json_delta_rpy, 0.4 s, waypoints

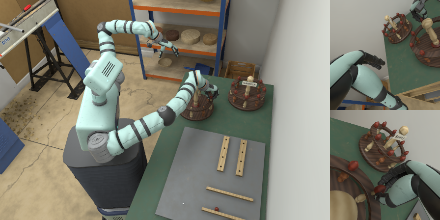R 621 146 1002, 0 0 -100, 99 13 0, 10, tips 12 28 104, 20 52 105, 5 49 105. L 401 370 1147, 0 0 -100, -100 0 0, 81, tips 13 10 103, 18 -89 104, 3 -90 105. Base. Camera 396 -815 2014, -3 66 -75, 100 -4 -8

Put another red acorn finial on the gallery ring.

{"right": {"position": {"x": 0.3, "y": -0.5, "z": -8.8}, "grip": 0.00, "thumb": {"thumb_x": 0.0, "thumb_y": 6.4, "thumb_z": -1.8}, "index": {"index_x": -0.6, "index_y": -3.6, "index_z": -1.0}, "middle": {"middle_x": -0.2, "middle_y": -2.9, "middle_z": -1.6}}, "left": {"position": {"x": 0.0, "y": 0.0, "z": 0.1}, "rotation": {"roll": 0.1, "pitch": 0.0, "yaw": 0.0}}}
